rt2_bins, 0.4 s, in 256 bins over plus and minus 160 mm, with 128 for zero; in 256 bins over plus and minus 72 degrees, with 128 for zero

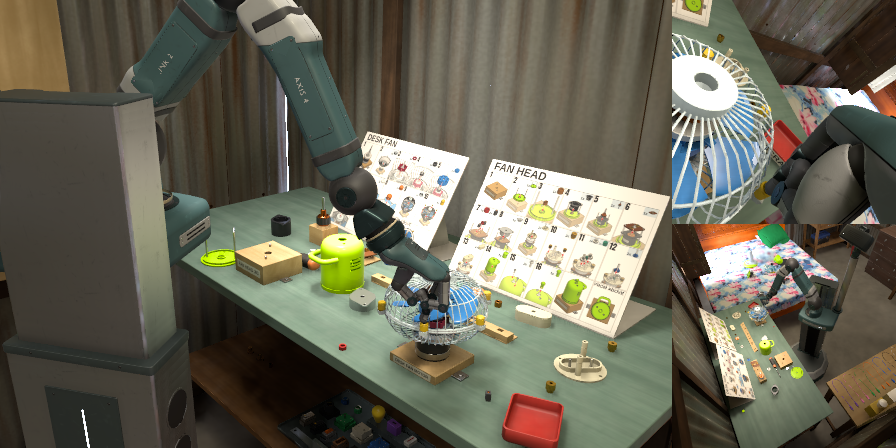R 45 -511 145, 0 -2 -100, -6 -100 2, 0, tips 21 44 80, 17 46 124, 6 44 75. Base. Camera -836 -598 615, 91 24 -33, 26 -97 0

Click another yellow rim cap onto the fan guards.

0 129 126 128 128 128 128 255 128 128 128 128 129 128 128 128 128 128 128 128
